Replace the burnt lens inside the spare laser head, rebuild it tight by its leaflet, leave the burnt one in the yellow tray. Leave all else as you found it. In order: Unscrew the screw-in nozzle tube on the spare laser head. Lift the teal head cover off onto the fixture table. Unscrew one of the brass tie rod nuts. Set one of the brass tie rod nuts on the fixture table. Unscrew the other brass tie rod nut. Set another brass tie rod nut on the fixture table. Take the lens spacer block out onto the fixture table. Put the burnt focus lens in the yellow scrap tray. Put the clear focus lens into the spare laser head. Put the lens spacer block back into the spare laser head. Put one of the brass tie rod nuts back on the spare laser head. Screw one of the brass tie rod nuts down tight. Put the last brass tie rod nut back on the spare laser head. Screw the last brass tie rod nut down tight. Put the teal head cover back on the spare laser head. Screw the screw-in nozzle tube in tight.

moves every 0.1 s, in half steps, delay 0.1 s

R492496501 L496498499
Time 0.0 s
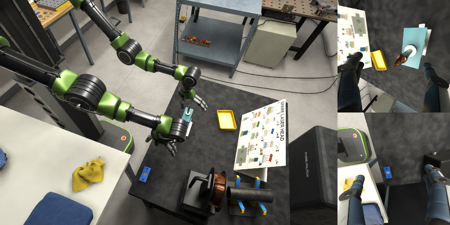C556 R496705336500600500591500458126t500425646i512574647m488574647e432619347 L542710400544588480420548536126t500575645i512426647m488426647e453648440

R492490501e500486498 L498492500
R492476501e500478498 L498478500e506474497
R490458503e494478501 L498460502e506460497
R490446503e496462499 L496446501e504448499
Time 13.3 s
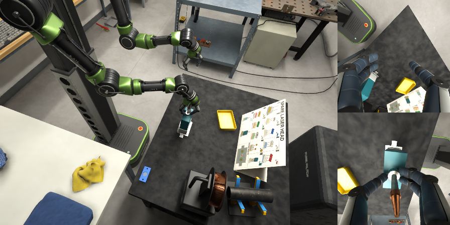C556 R535717395497600501402497519024t500478644i512519646m488519646e433654391 L544701478500600500592500539067t500543645i512458646m488458646e445661489

R496496499500618500500
R498498500498638500500
R500498498498646500500
R500498500498650500500
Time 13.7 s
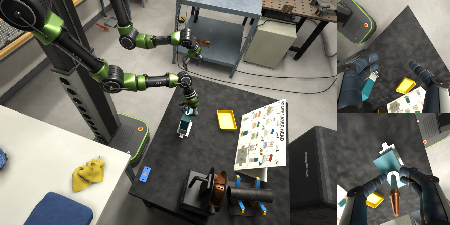C556 R535717395498600504444496583027t500477644i512521646m488521646e441649395 L544701478500600500592500539067t500543645i512458646m488458646e445661489

R498496500498652500500
R496496499498652500500t500501500
R496496499498650500500
R496496497500650498500t500502500
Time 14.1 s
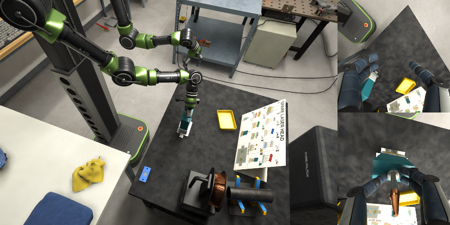C556 R535717395502600504529496596027t500477644i512521646m488521646e456639398 L544701478500600500592500539067t500543645i512458646m488458646e445661489

R494496499503650494500
R492496499505650491500
R492496499508650489500
R494496499509650493500
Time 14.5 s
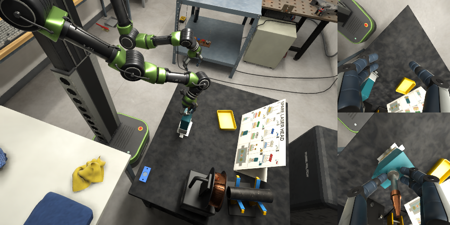C556 R535717395510600501592491539026t500478644i512521646m488521646e464631395 L544701478500600500592500539067t500543645i512458646m488458646e445661489

R496496499510650501500
R498496498511650508500t500502499
R500496498509650511500
R500498498507652511500
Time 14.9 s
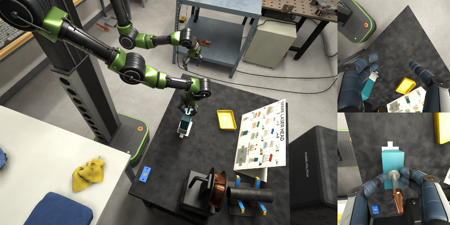C556 R535717395507600498588492454025t500479643i512521646m488521646e465630389 L544701478500600500592500539067t500543645i512458646m488458646e445661489

R498498500505652509500
R498498500503652505500
R496498499504650501500
R496498499502650498500t500501500
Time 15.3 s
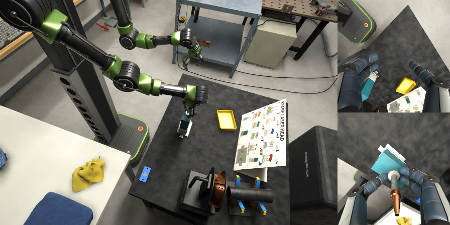C556 R535717395500600496530496405025t500479643i512521646m488521646e458637386 L544701478500600500592500539067t500543645i512458646m488458646e445661489

R496498499502650498500
R498500500500652498500
R498502500500650498500
R498502500501636496500
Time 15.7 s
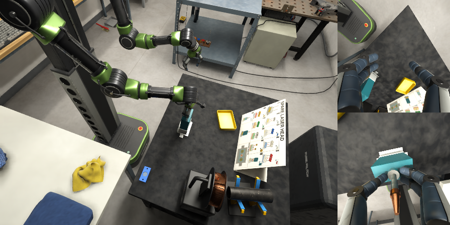C556 R535717395496600497437496423025t500479644i512521646m488521646e440650387 L544701478500600500592500539067t500543645i512458646m488458646e445661489

R498502500499618496500
R498502500499590496500t500501500
R500502500498566498500
R498502500500540498500
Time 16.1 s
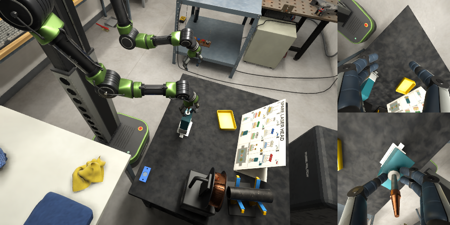C556 R535718395497600499404497471026t500478644i512521646m488521646e433654389 L544701478500600500592500539067t500543645i512458646m488458646e445661489

hold
hold
hold
hold
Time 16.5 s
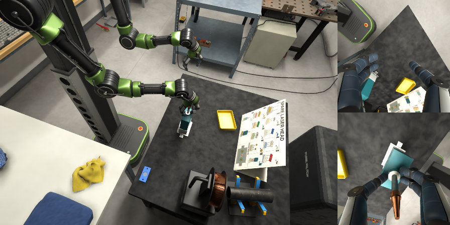C556 R535718395497600500402497480025t500479644i512521646m488521646e433654390 L544701478500600500592500539067t500543645i512458646m488458646e445661489

Rt500496502i500497501m500497501
hold
Ri500497501m500497501
Rt500504499i500498499m500498499
Rt500519493i500488495m500488495
Rt500532485i500477490m500477490
